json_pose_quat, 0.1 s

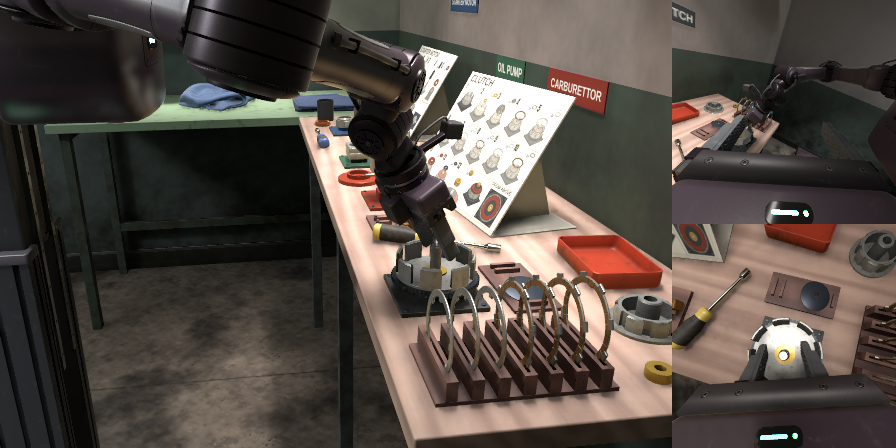R 531 -133 50, 45 17 -88, 34 -94 0, 47. L 344 86 271, 27 -96 -7, -93 -28 25, 110. Base. Camera 284 -906 388, 12 93 -36, 99 -13 -1
{"right": {"position": [0.531, -0.133, 0.050], "rotation": [0.045, -0.954, -0.168, -0.245], "gripper": 0.047}, "left": {"position": [0.344, 0.086, 0.271], "rotation": [0.480, 0.634, -0.364, 0.486], "gripper": 0.110}, "base": [0.000, 0.000, 0.000]}

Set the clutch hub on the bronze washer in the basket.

{"right": {"position": [0.534, -0.135, 0.081], "rotation": [0.044, -0.954, -0.168, -0.245]}}
